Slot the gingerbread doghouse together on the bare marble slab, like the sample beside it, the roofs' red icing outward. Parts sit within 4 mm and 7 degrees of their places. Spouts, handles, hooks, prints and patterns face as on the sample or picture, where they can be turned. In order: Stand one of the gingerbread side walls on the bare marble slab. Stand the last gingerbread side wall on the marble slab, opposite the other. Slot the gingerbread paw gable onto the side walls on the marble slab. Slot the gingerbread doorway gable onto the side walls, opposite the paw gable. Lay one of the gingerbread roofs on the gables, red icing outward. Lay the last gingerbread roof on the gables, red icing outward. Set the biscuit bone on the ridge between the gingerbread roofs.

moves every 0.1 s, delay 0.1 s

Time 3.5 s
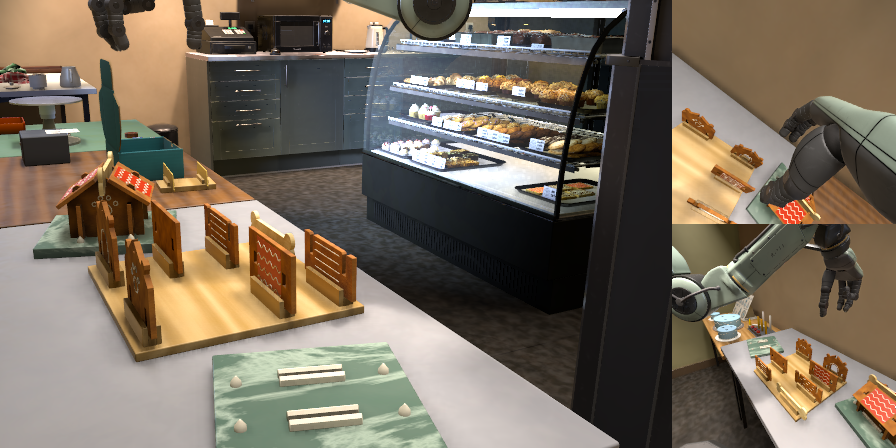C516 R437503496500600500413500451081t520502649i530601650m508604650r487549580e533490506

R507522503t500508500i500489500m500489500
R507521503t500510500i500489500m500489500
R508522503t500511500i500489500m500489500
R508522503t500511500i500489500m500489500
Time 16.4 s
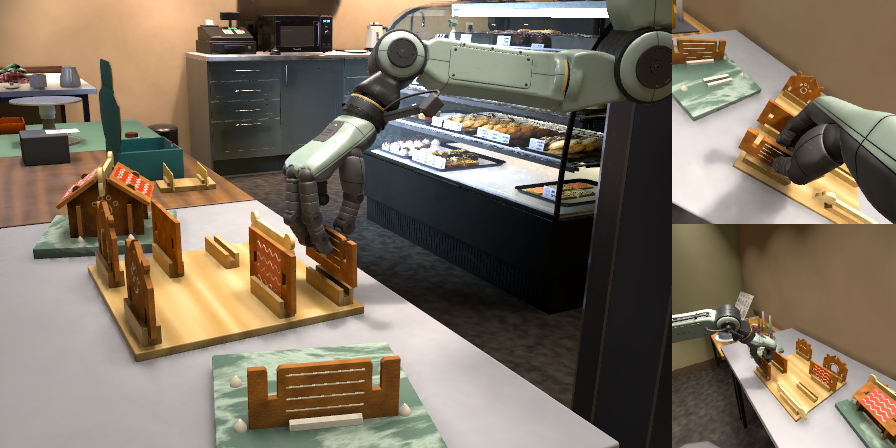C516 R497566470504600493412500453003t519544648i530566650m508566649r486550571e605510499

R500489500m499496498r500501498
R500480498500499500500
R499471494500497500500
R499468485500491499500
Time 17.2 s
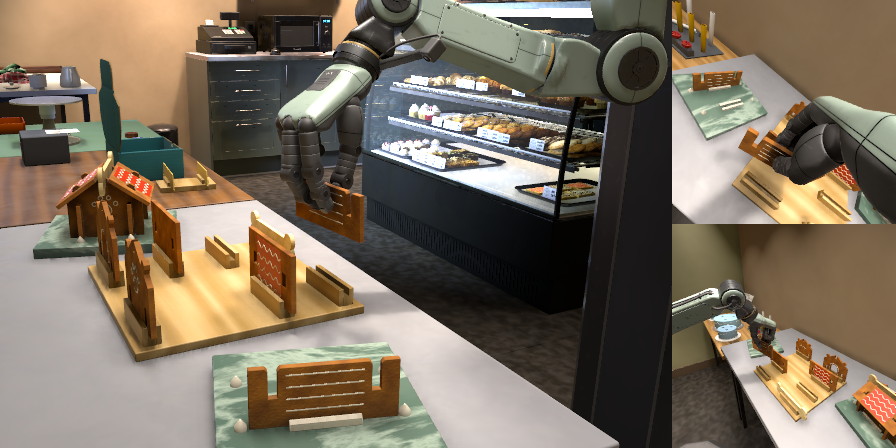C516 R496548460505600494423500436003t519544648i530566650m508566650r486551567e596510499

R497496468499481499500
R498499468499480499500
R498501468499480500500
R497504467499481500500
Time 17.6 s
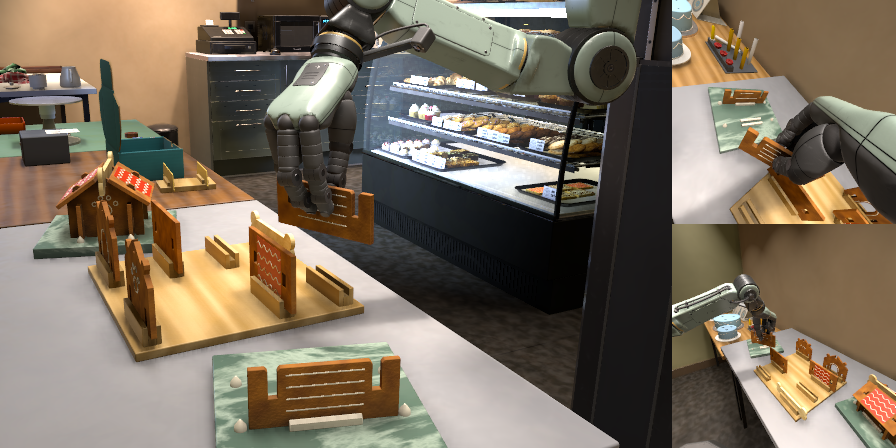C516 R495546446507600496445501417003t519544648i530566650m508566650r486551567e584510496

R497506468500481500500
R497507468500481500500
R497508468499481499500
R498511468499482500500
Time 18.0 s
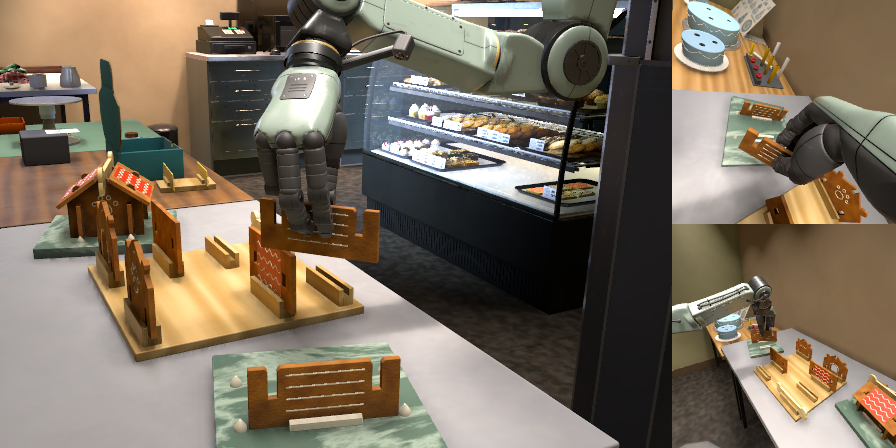C516 R494548432508600499472501404003t519544648i530566650m508566650r486551567e573508491

R498513468499482500500
R498516469499482500500
R497518471499483500500
R498521476499485500500
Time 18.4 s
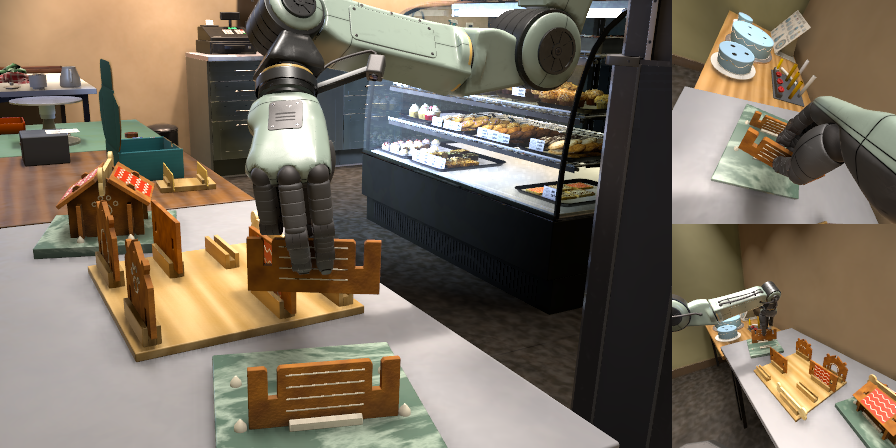C516 R493554418509600501500501400003t519544648i530566650m508566650r486551567e561504483

R499521481499489500500
R499516489500494500500
R500511496500497501500
R501506500t500508498
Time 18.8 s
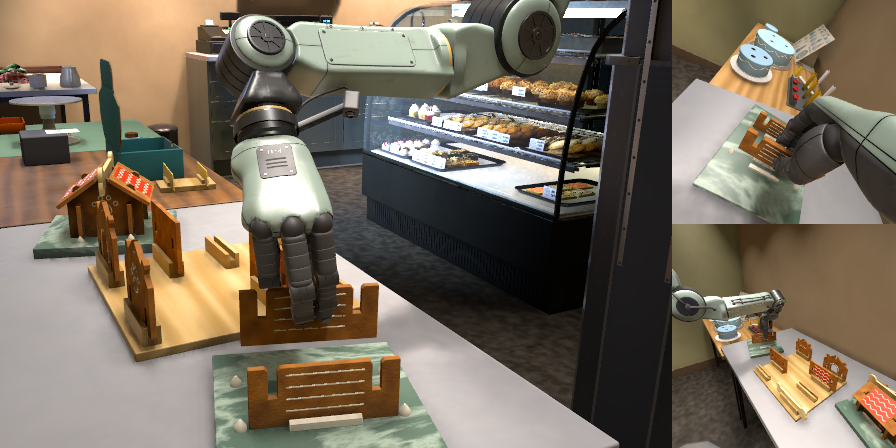C516 R493563409509600502518501402003t519544648i530566650m508566650r486551567e553499477

hold
hold
hold
R500503500499500499500
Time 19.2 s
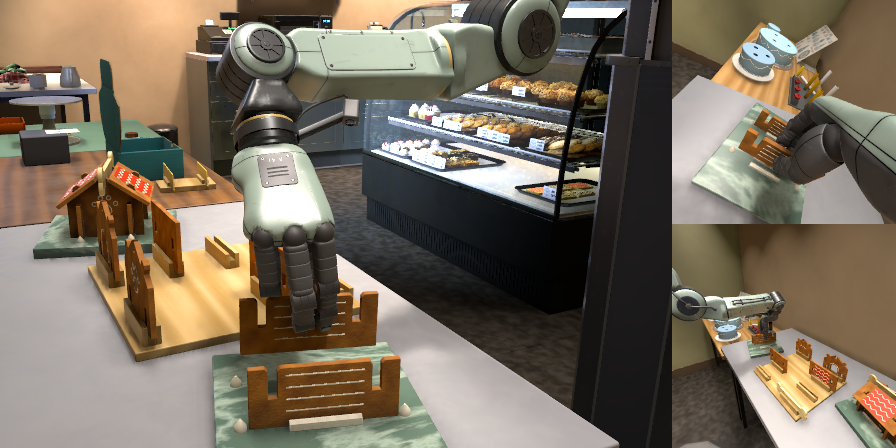C516 R493564409509600502519500402003t519544648i530566650m508566650r486551567e553499477

R500506500498500499500
R500509500498500499500
R501512500497501499500
R500512500
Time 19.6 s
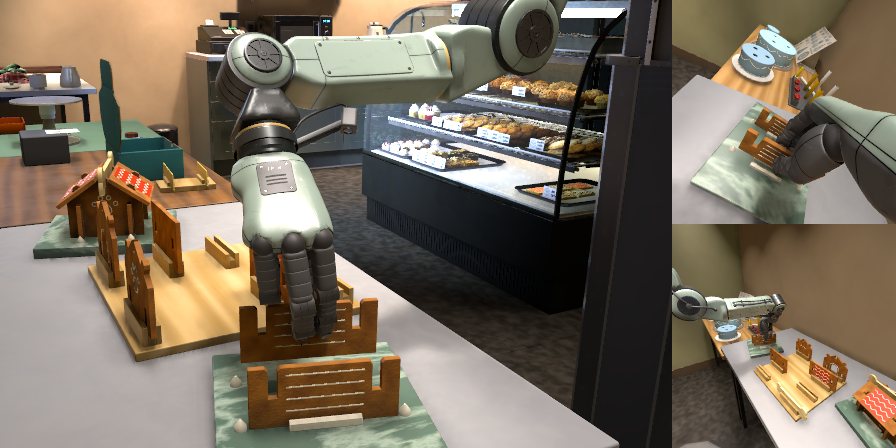C516 R493566409510600500519498402003t519544648i530566650m508566650r486551567e552499477

R501510501499500500500
R500506500
R500504500
R500502500
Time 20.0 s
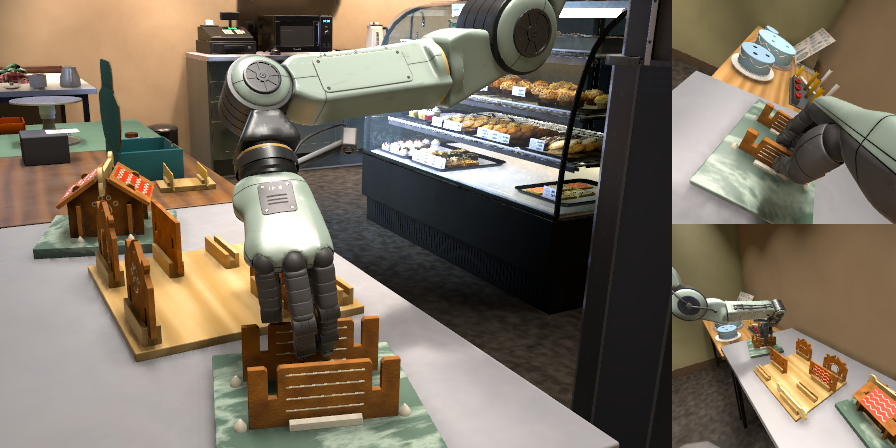C516 R493571409511599498518496402003t519544648i530566650m508566650r486551567e552499477

hold
hold
hold
R500501500t500504499i500498499m500498499
R500501501t501500500i500499500m500499500
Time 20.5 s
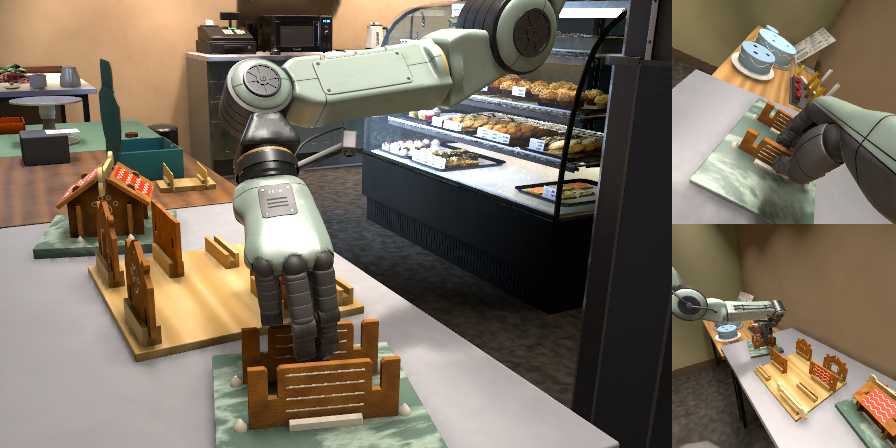C516 R493572409510599497518496402003t519544648i530566650m508566650r486551567e552499477

Rt500499500i500501500m500501500
hold
R500500500t500499500i500501500m500501500
Ri500502500m500502500
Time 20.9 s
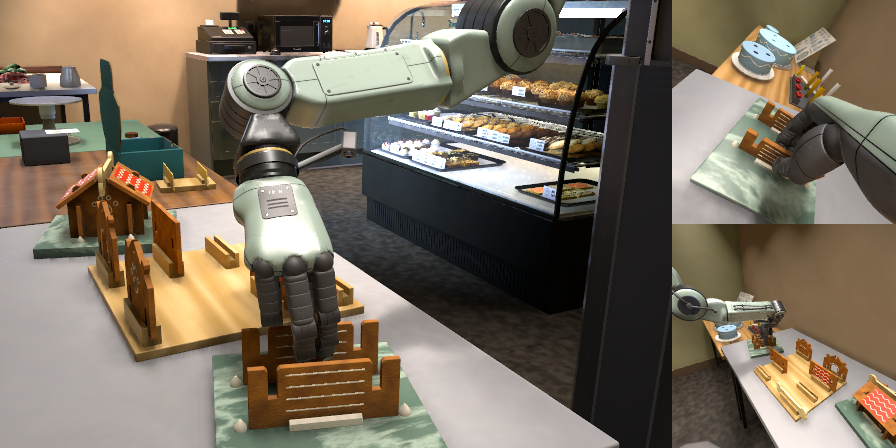C516 R493572409510599497518496402006t519542648i530567650m508567650r486551567e552499477

Rt500496500i500504500m500504500
Ri500505500m500505500r500499501
Ri500505500m500504500r500498506
Rt500499500i500503500r500498509
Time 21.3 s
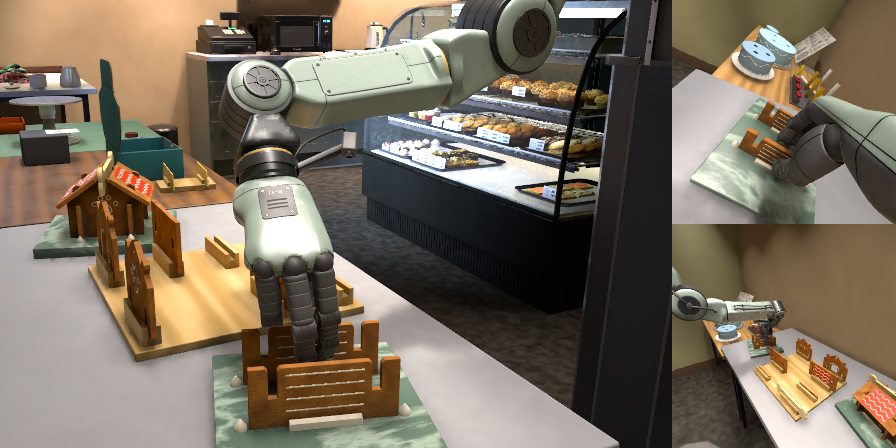C516 R493572409510599498518496402012t519540648i530571650m508571650r486551567e552499477

R500497500r500499509
R500493500r500499506
R499484501r500500504
R498474501500502500500r500500502
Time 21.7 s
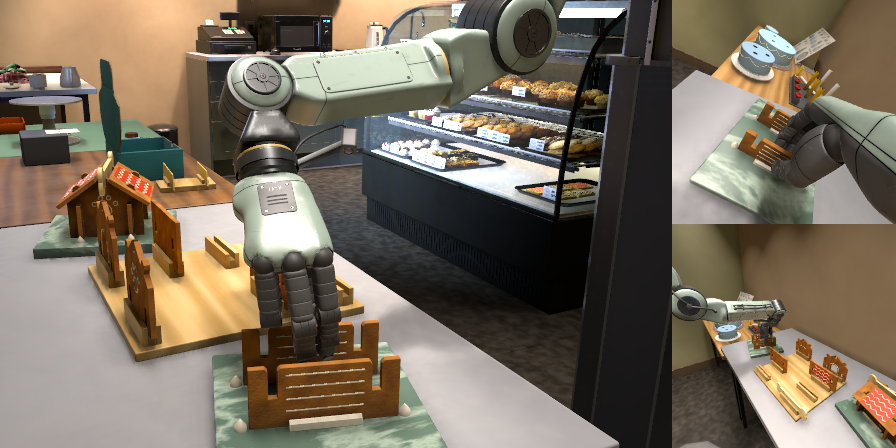C516 R493571409510599497518496402016t519539648i530574650m508573650r487549577e552499477

R492468505501506500500
R484465511501512500500m500501500
R477468514501516501500t500499500i500501500
R475476516501517501500m500501500
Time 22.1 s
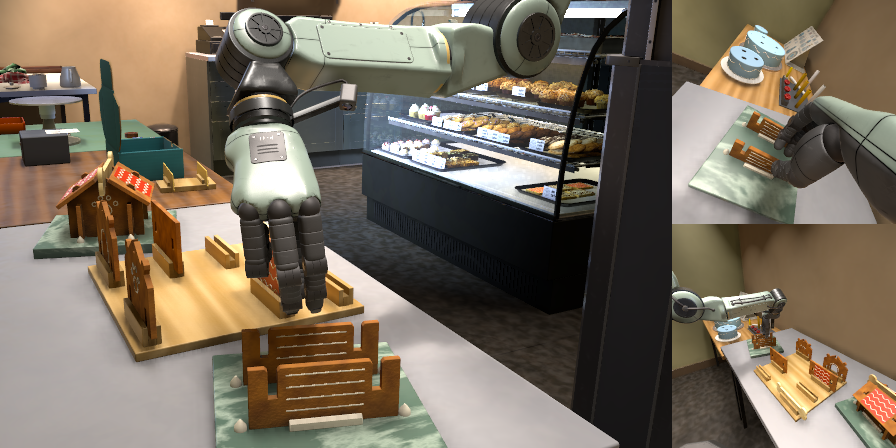C516 R490559411510599497511496401016t519538648i530574650m508573650r487549579e554500480

R474484516502518500500
R474488516502519501500
R473491516501519502500
R474494516501518501500
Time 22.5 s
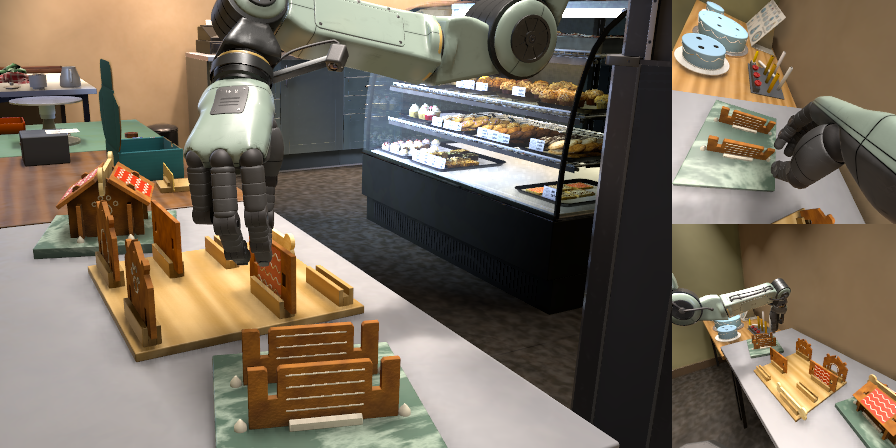C516 R477549418507600497480498402018t519538648i530575650m508574650r487549579e554501483

R474495516502518501500
R474497516502519502500
R474498516502519502500
R475499516502519502500
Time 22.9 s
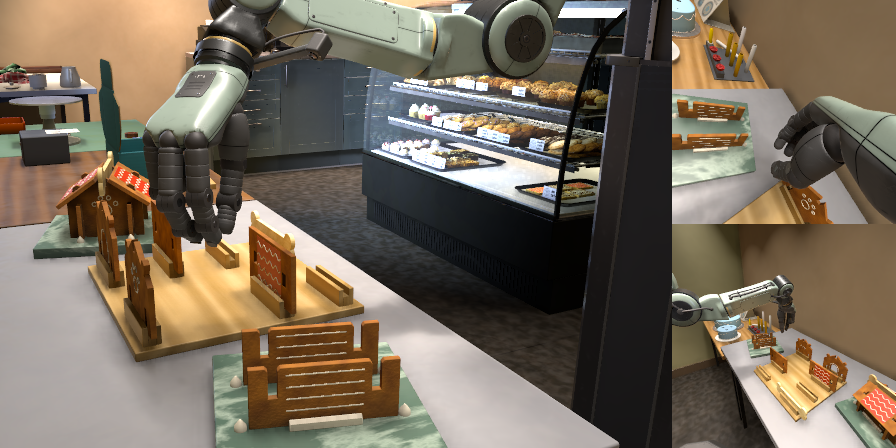C516 R466546426505600497453500412018t519538648i530575650m508574650r487549579e553501484

R475500516502518502500
R474502516501518502500
R474503516501518502500
R475503515502518501500
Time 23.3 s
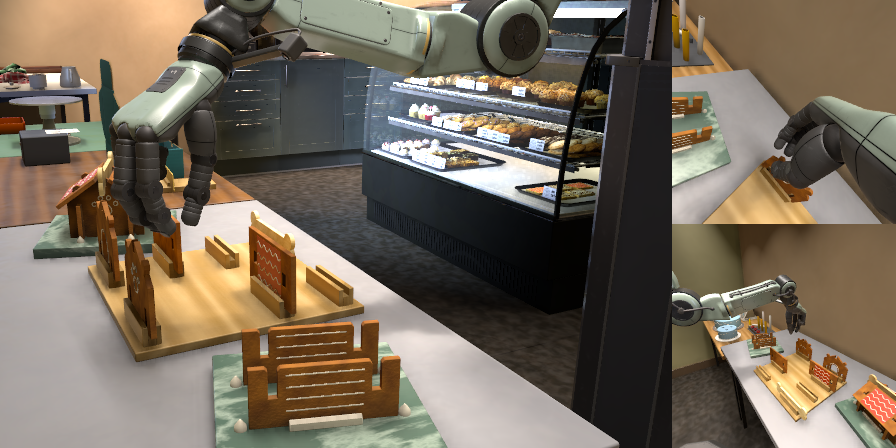C516 R454547433503600498430500428018t519538648i530575650m508574650r487549579e551500485

R477503513502516501500
R482504511502513502500
R487504508501510502500
R492503504501506501500
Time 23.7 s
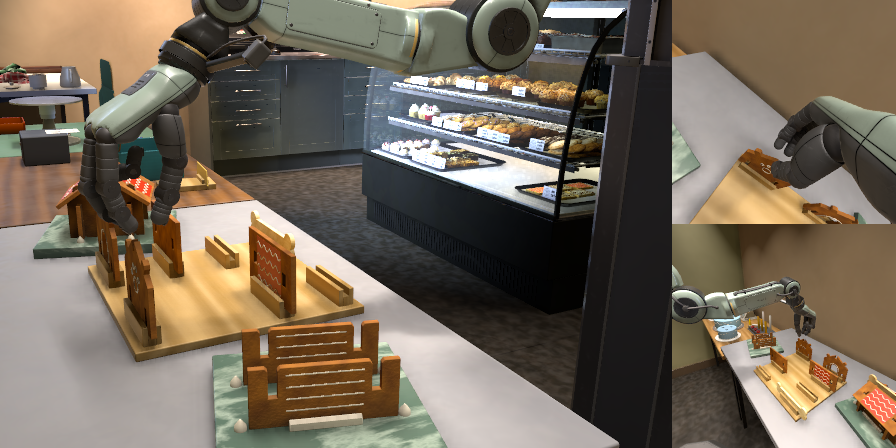C516 R444548439501600500415501448018t519538648i530575650m508574650r487549579e548499484

R496503502501503500500
hold
hold
hold
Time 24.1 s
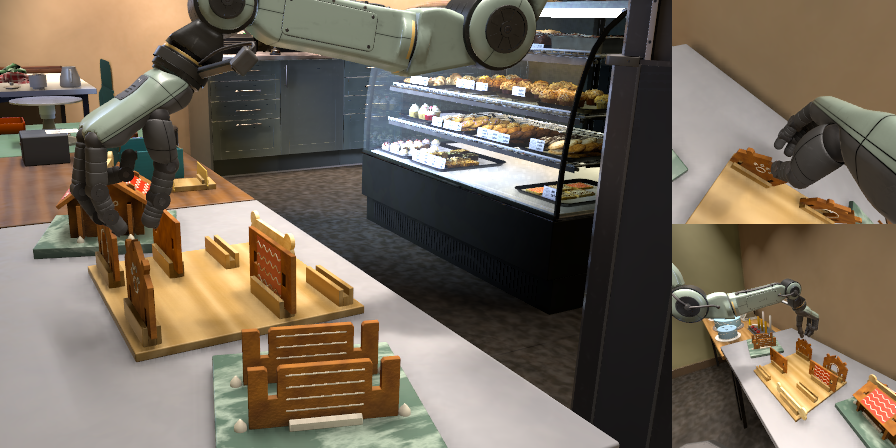C516 R441549440501600500412501453018t519538648i530575650m508574650r487549579e547498484

R501506500500500501500
R501513500
R501518500
R500520500t500501500i500498500m500498500
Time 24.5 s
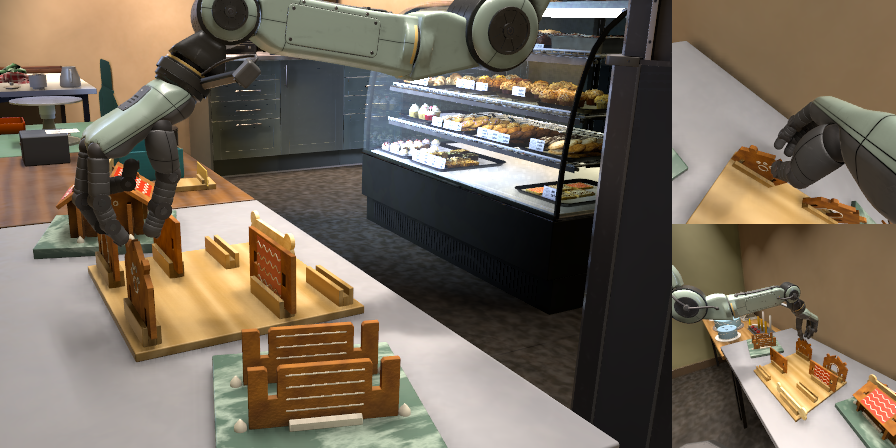C516 R442553440500600500412500453018t519538648i530575650m508574650r487549579e548498484

R500520500i500499500m500499500
R500517500t501505499i500497499m500497499r500500499
R500511500t500502500i500497500m500497500r500500501
R500506500t500504500i500495500m500495500
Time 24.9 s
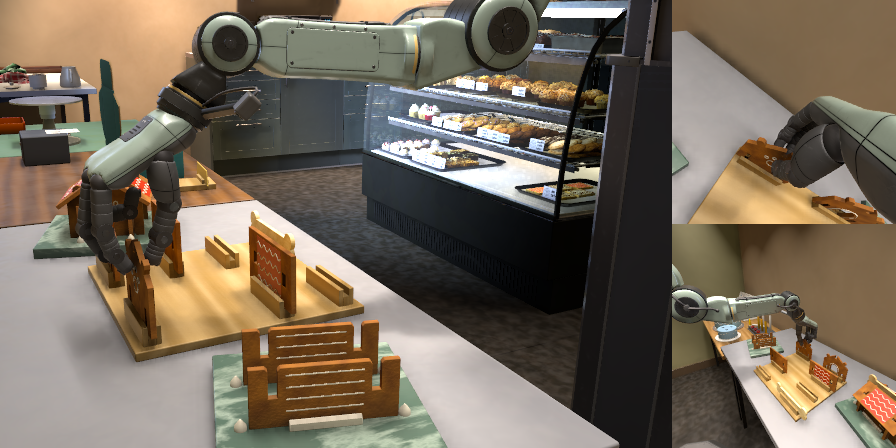C516 R442561440500600500412500453013t520540648i530572650m508572649r487549579e548498484

R500503500r500500501
R500502500t500503500i500495500m500495500
Rt500503500i500495500m500495500
Rt500504500i500495500m500495500
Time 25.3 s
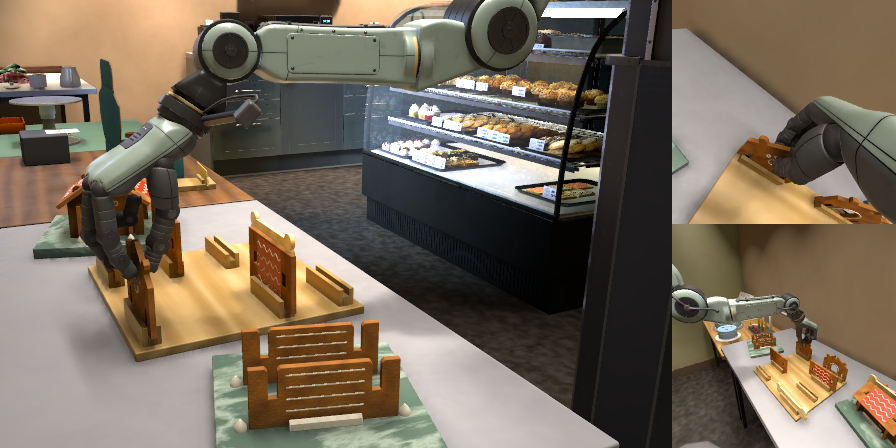C516 R442563440500600500412500453006t519543648i530568650m508568650r486549580e548498484

Rt500501500i500499500m500499500
Rt501505498i500499499m500499498r500500498
R501500500t501509497i499497498m500497497r500500496
R500496500t501509497
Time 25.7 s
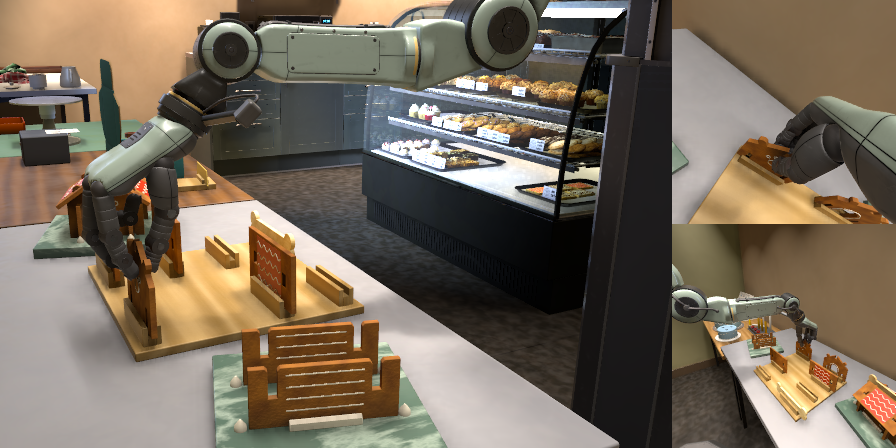C516 R442562440500600500412500453004t520543649i531566650m508566650r486549579e548498484

R501490499i499495498m500495498r500500496
R506484493499501500500r500500497
R514480485500503500500r500500497
R524479476500505500500i499496499r500501497
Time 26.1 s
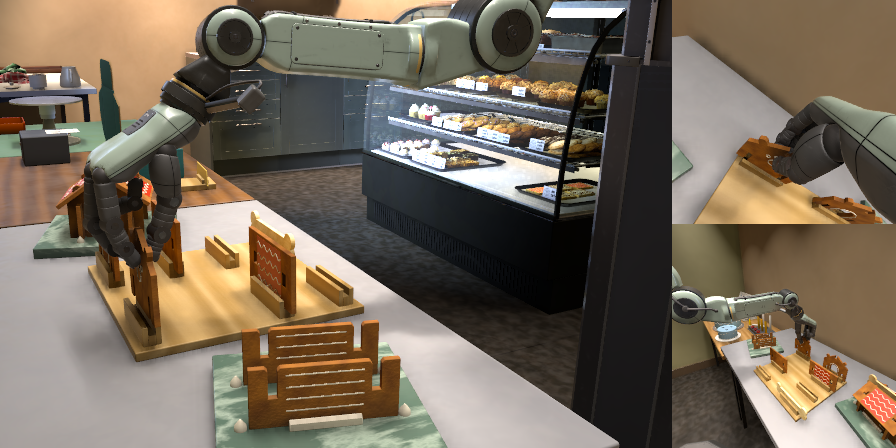C516 R444557438500600499411500454003t520544648i531566650m509566650r487549574e549499484

R532481468500506500500
R535483463500507500500t501508498r500501497
R535484462500507500500
R536485462500507499500r500501497
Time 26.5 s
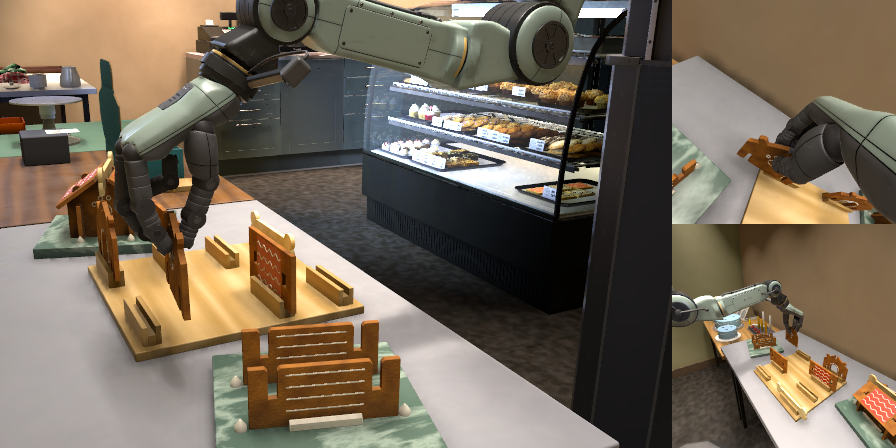C516 R458549424499600500407499463003t520544648i531566650m509566650r486550571e559502481

R536486462500508499500
R536489462500508499500
R535492463500507499500r500501499
R530495468500505499500
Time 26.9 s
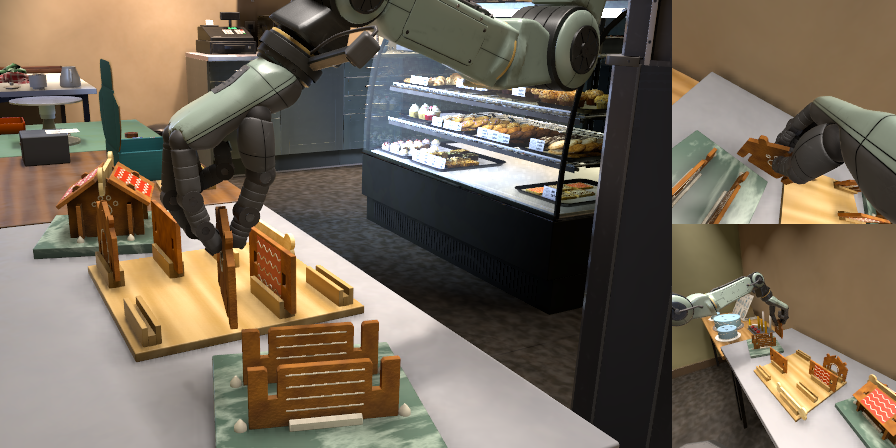C516 R474544407500600500403499475003t520544648i531566650m509566650r486551568e566504475

R524499475500504500500
R515503485500503500500
R508506493
R503504497
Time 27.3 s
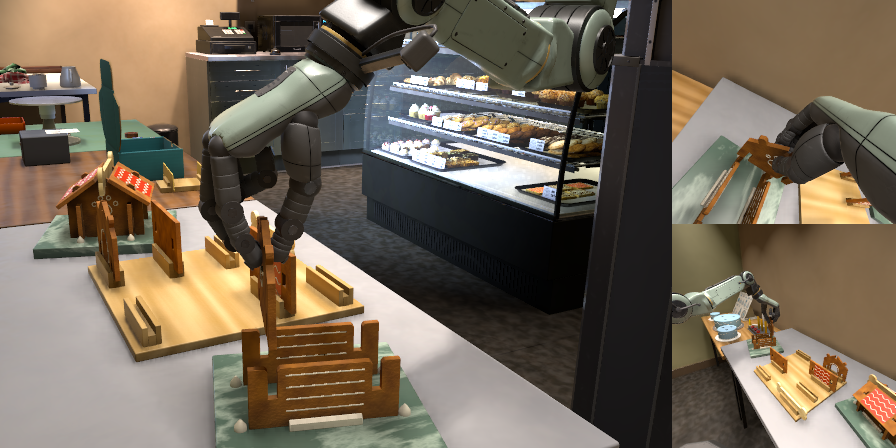C516 R483544398499600500402499481003t520544648i531566650m509566650r486552568e569503471

R500501499500500499500
hold
hold
R500504501499500500500
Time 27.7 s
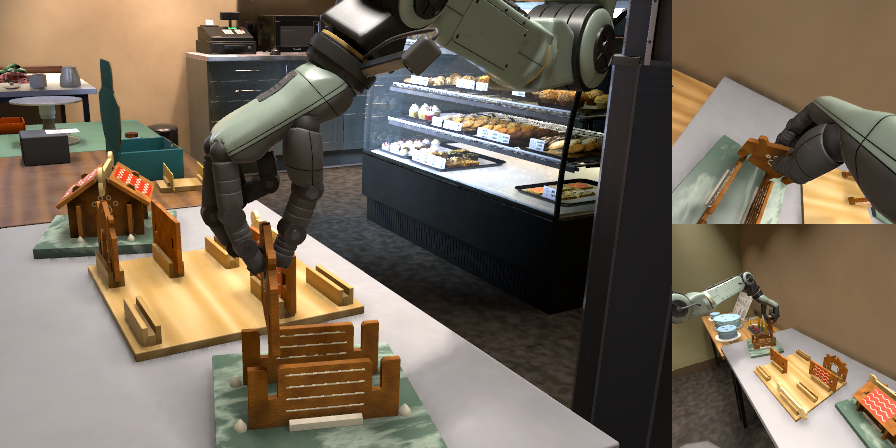C516 R483544397500600500402500481003t520544648i531566650m509566650r486552568e569503471

R500508501499500501500
R499513501
R499516500499499501500
R499519500
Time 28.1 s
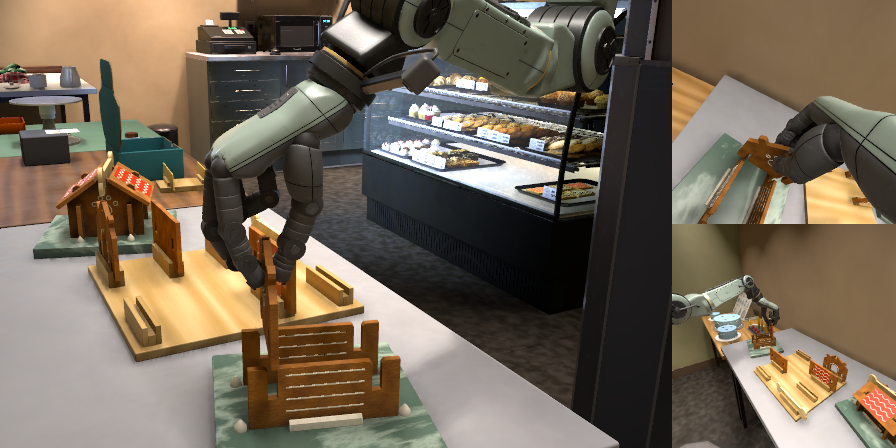C516 R483548398499600499402499481003t520544648i531566650m509566650r486552568e569504471

R500520500
R500519500
R500518500
R500517500
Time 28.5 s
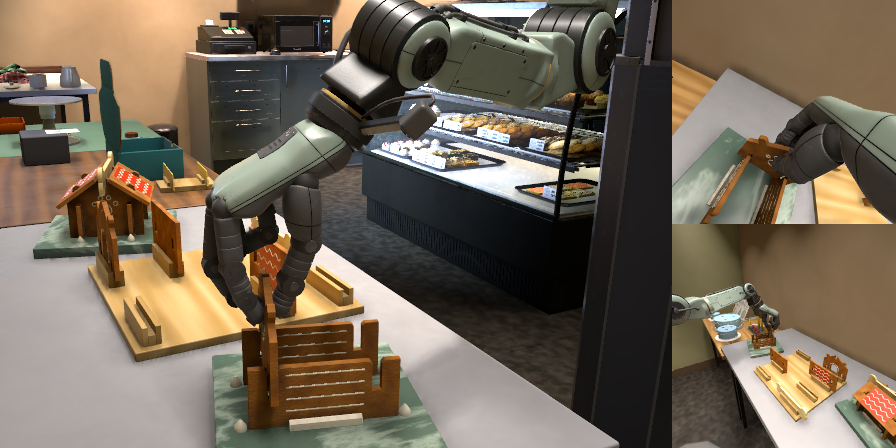C516 R483558397499600499402499480003t520544648i531566650m509566650r486552568e570504472

R501515500
R500511500
R500507500
hold
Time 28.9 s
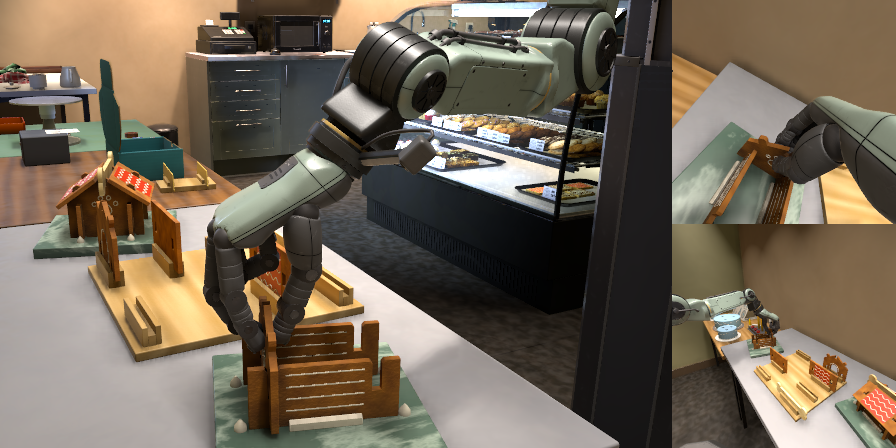C516 R483564397499600499402499480003t520544648i531566650m509566650r486552568e570504472

hold
hold
R500501500t500504499i500498499m500498499
Rt500499500i500499500m500499500
Ri500501500m500501500
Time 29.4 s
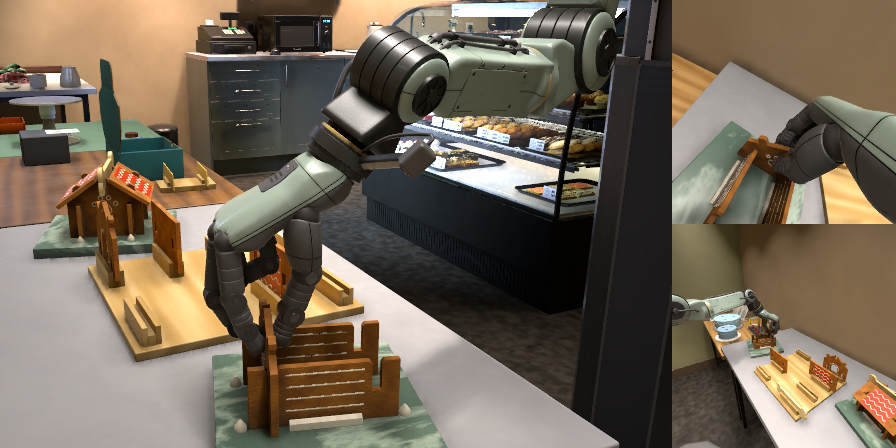C516 R483564397499600498402498480003t520544648i531566650m509566650r486552568e570504473

hold
Rt500499500i500502500m500502500
hold
Rt500495500i500505500m500505500r500500501
Rt500496500i500506500m500506500r500498505
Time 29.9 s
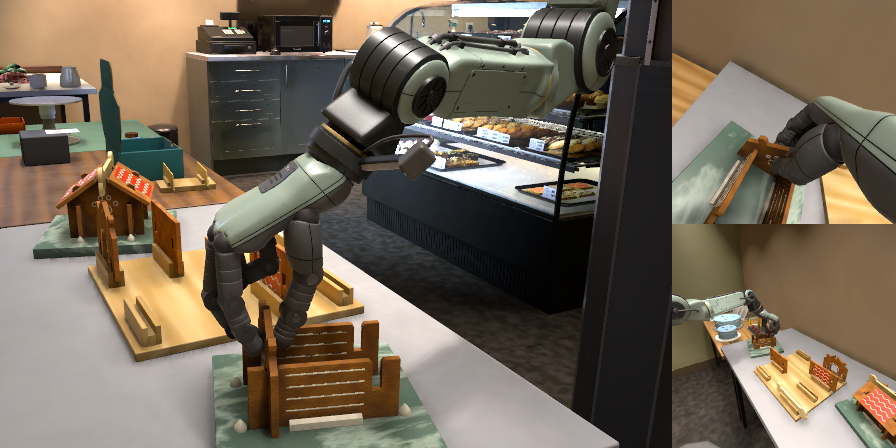C516 R483564397499600498402498480007t520541649i531568650m509568650r486552568e570504472

Rt500498500r500499506
R500497500r500499506
R500493500m499501500r500499506
R500485501r500498505
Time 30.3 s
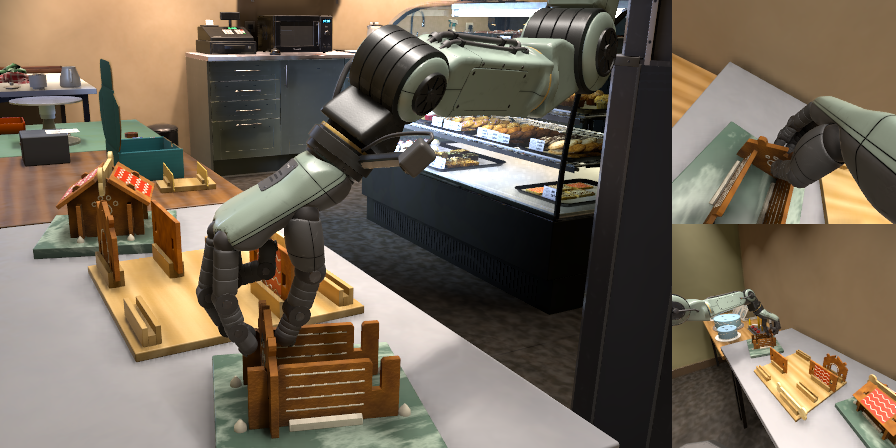C516 R483563397499600498402498480016t520538649i531574650m509574650r486550575e570504472

R500476501r500499504
R497467504
R493459509501499500500r500500501
R487458517501498500500t500499500i500501500m500501500
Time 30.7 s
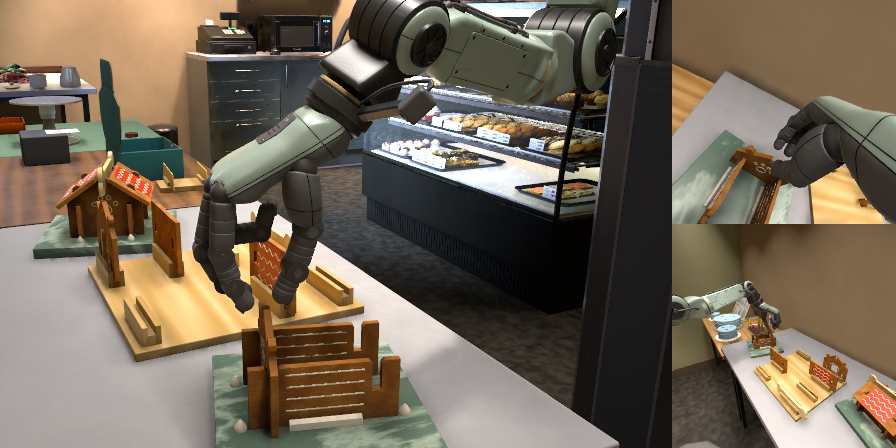C516 R482551399498600498402498480016t520538649i531574650m508574650r486549579e570504473

R481462524500498500500
R477469531500497499500
R473477536501496499500
R471484538501496500500
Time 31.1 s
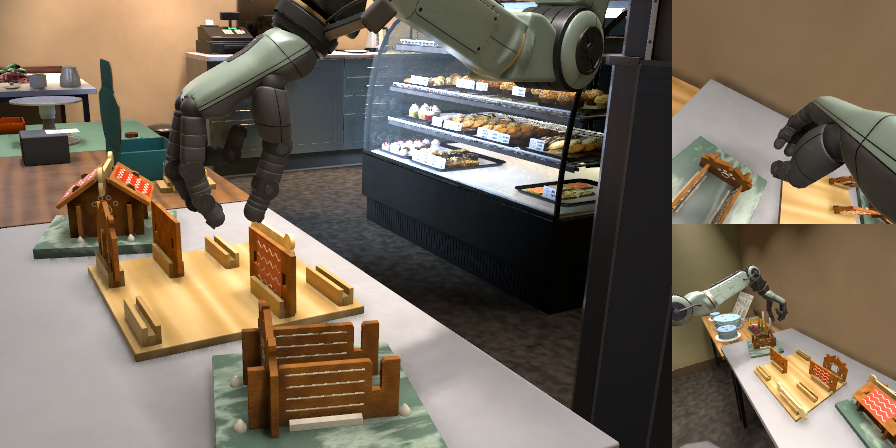C516 R473536410499600499403499475018t520537649i531575650m508575650r487549580e567504475

R471490540500497500500
R471495541500497500500
R470499541501496500500
R470502541501496500500
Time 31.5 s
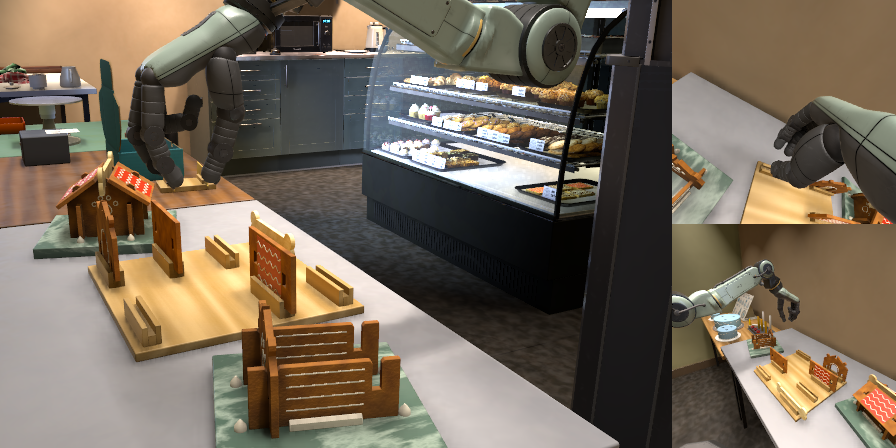C516 R462532426499600499404499471018t520537649i531575650m508575650r487549580e561503480

R470504540500496500500
R470506540500497500500
R470509541501497500500
R470510540500496501500
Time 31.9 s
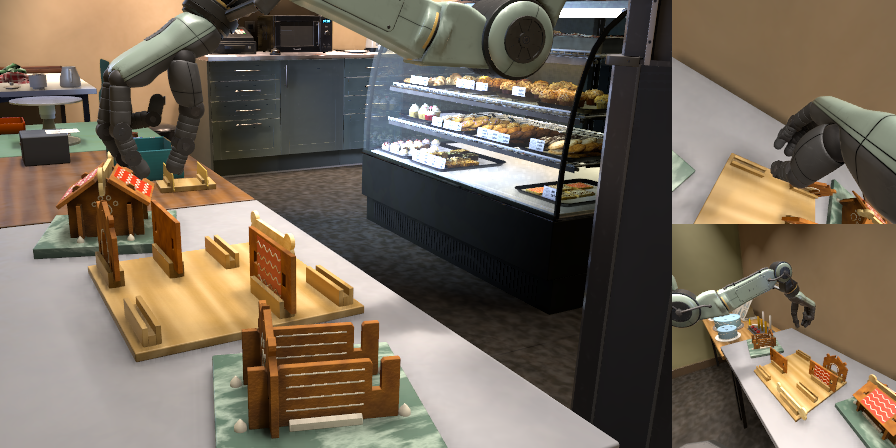C516 R447534446500600499407500464018t520537649i531575650m508575650r487549580e553501485

R471511540500496501500
R471512540501497500500
R471513539501497500500
R472514538500497501500
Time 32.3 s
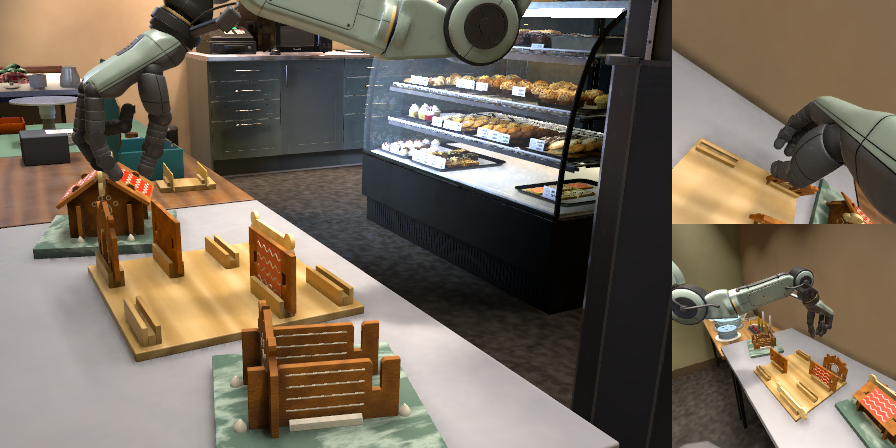C516 R433540464500600500409500459018t520537649i531575650m508575650r487549580e544497491

R473515537500497501500
R476515533500497501500
R481513527500497501500
R487510519
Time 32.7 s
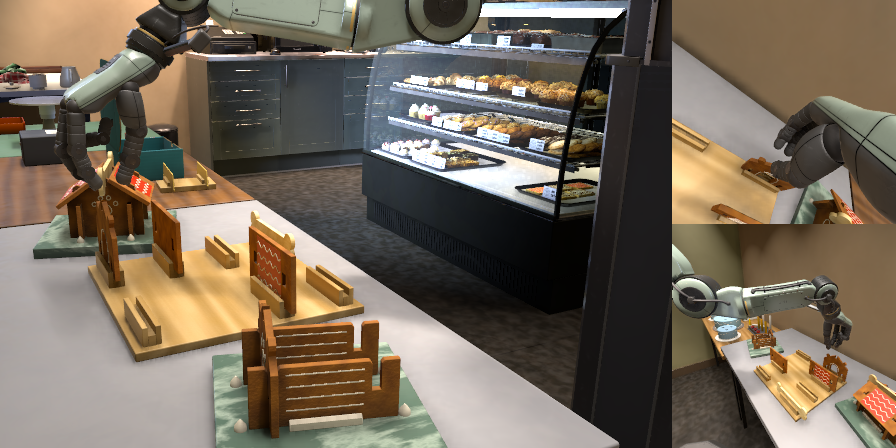C516 R422546479500600499411500454018t520537649i531575650m508575650r487549580e534491497

R492506511501499500500
R496504505
R499501501
hold
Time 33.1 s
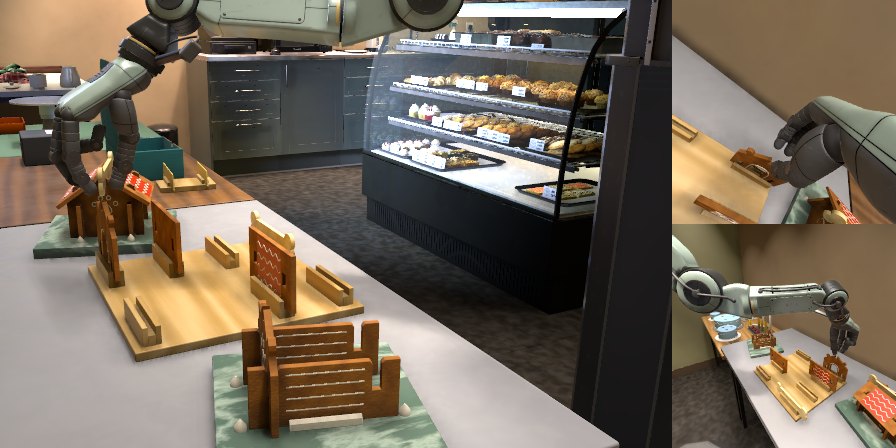C516 R419549483500600500412500453018t520537649i531575650m508575650r487549580e529487500

hold
R500501499
R500506499
R499512499
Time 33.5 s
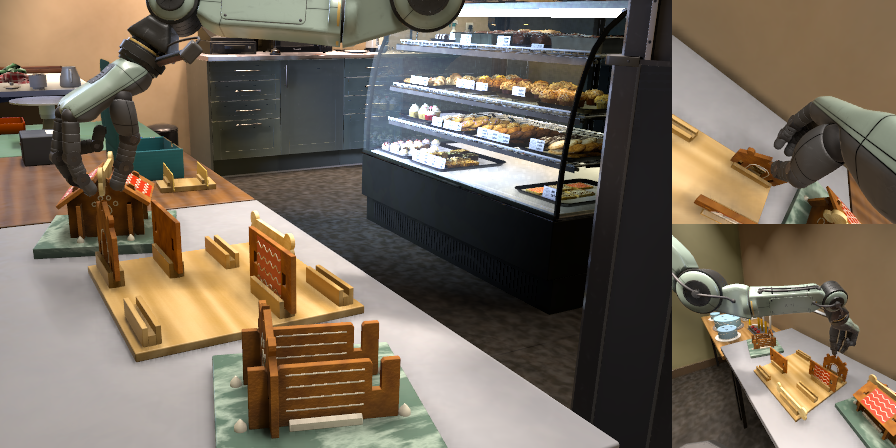C516 R419549483500600500412500453018t520537649i531575650m508575650r487549580e529487500

R500518499
R500520500t500502500i500497500m500498500
R500520500i500498500m500499500
R500518500500500501500t500506499i499496499m500497499r500500498
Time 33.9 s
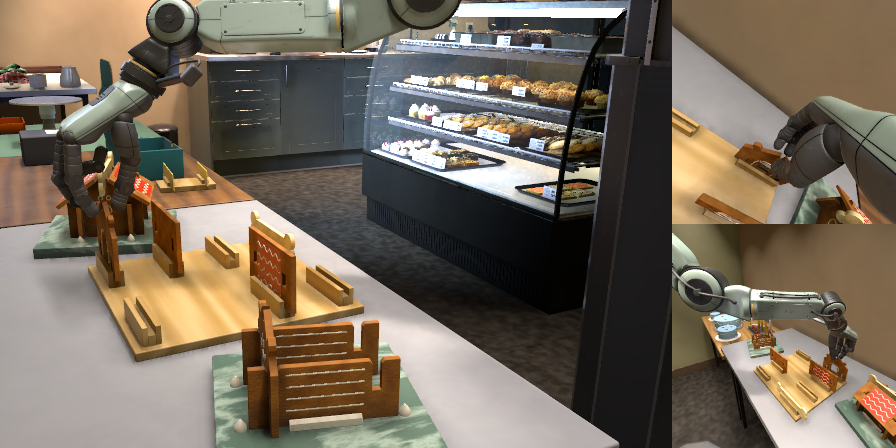C516 R419556483500600500412500453018t520538649i531574650m508574650r487549580e528486500

R500513500t500502500i500497500m500498500r500500501
R500507500t500504500i500495500m500495500r500500501
R500503500t500503500i500495500r500500501
Rt500504500i500494500m500495500
